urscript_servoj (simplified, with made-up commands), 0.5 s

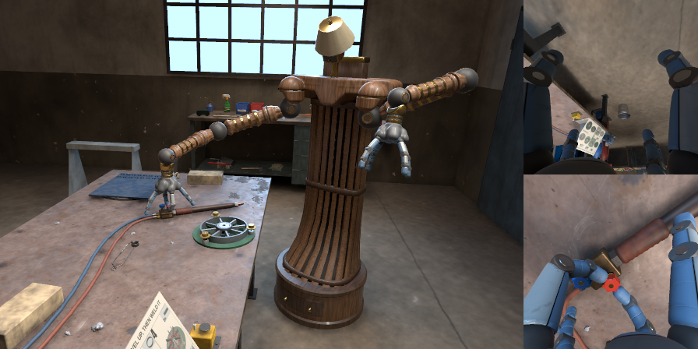R joints 53 72 -88 61 73 -83 -56, 785 -531 802, 0 0 -100, 42 91 0, 22, tips 0 -21 162, 129 0 171, -2 21 161, -117 0 176. L joints 96 117 -84 127 102 -64 -3, 550 480 1163, 32 4 -95, -75 61 -23, 195, tips 0 110 179, 110 0 179, 0 -110 179, -110 0 179. Torso joints 312. Base. Camera 1954 859 1571, -78 -54 -31, -58 82 3
right: servoj([0.9177, 1.2524, -1.5354, 1.0576, 1.2735, -1.4429, -0.9846])
right: rq_move(227)
right: set_thumb([0.000, -0.021, 0.162])
right: set_index([0.129, 0.000, 0.171])
right: set_middle([-0.002, 0.021, 0.161])
right: set_ring([-0.117, 0.000, 0.176])
left: servoj([1.6681, 2.0359, -1.4626, 2.2124, 1.7860, -1.1203, -0.0576])
left: rq_move(0)
left: set_thumb([0.000, 0.110, 0.179])
left: set_index([0.110, 0.000, 0.179])
left: set_middle([0.000, -0.110, 0.179])
left: set_ring([-0.110, 0.000, 0.179])
set_torso([0.312])
set_base([0.000, 0.000, 0.0000])

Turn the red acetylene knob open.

right: servoj([0.9158, 1.2513, -1.5351, 1.0548, 1.2726, -1.4432, -0.9841])
right: rq_move(205)
right: set_thumb([0.000, -0.028, 0.162])
right: set_index([0.138, 0.000, 0.165])
right: set_middle([0.000, 0.028, 0.162])
right: set_ring([-0.134, 0.000, 0.167])
set_base([0.000, 0.000, -0.0001])
